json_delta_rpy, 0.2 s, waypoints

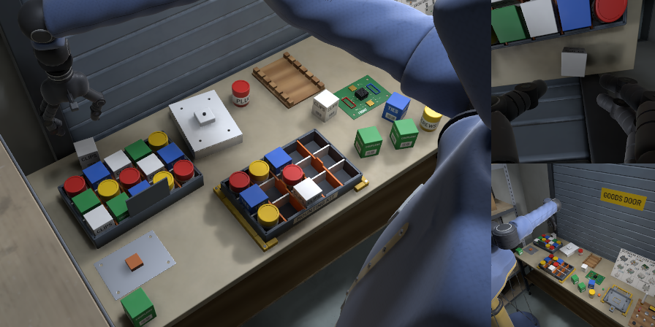R 1010 -156 176, 9 -5 -99, 56 83 0, 72, tips 0 -48 176, 15 46 178, -15 46 178. Base. Camera 125 452 1268, 32 -52 -79, -85 -52 0

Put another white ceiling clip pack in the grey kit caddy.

{"arm": {"position": {"x": 0.0, "y": -0.7, "z": -6.6}, "thumb": {"thumb_x": 0.0, "thumb_y": -0.3, "thumb_z": 0.0}, "index": {"index_x": 0.0, "index_y": 0.7, "index_z": 0.0}, "middle": {"middle_x": 0.0, "middle_y": 0.3, "middle_z": 0.0}}}
